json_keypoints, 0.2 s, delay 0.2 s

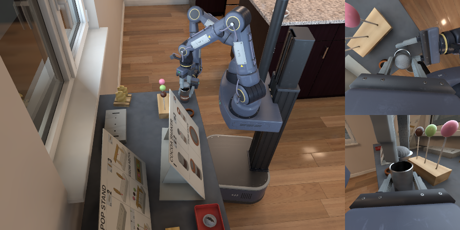R 381 24 53, 21 96 -17, 98 -22 0, 53. L 381 23 125, 0 0 -100, -57 -82 0, 52. Base. Camera 344 1258 1058, 6 -72 -69, -100 -9 0
{"right": {"points": [355.2, -91.3, 72.7, 345.1, 32.1, 52.9, 416.3, 16.4, 52.7]}, "left": {"points": [381.1, 22.9, 245.3, 360.1, -6.8, 125.4, 401.2, 52.2, 125.2]}, "base": [0.0, 0.0, 0.000]}

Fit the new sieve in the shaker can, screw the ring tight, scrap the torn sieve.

{"right": {"points": [355.0, -91.5, 71.8, 349.6, 30.8, 51.5, 411.2, 17.2, 51.1]}, "left": {"points": [381.1, 21.8, 236.2, 361.3, -5.9, 116.3, 400.0, 49.3, 116.1]}, "base": [0.0, 0.0, -0.001]}
